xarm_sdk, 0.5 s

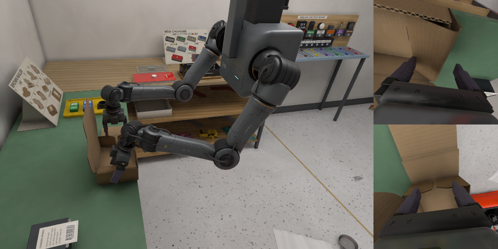R 591 -120 905, 0 0 -100, -100 2 0, 79. L 609 128 891, 42 1 -91, 0 100 1, 94. Base. Camera 547 899 1632, -24 -79 -56, -96 26 5
right.set_servo_cartesian([591.4, -120.0, 905.0, 179.9, 0.0, -91.1])
right.set_gripper_position(717)
left.set_servo_cartesian([609.2, 127.7, 891.0, 179.5, 25.0, 179.7])
left.set_gripper_position(849)
base.move(0.0, 0.0, 0.0)

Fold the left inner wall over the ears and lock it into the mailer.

right.set_servo_cartesian([585.6, -120.5, 893.2, 179.7, -0.1, -90.9])
right.set_gripper_position(727)
left.set_servo_cartesian([608.4, 128.3, 852.4, 176.6, 27.7, 178.5])
left.set_gripper_position(850)
base.move(0.0, -0.2, 0.0)
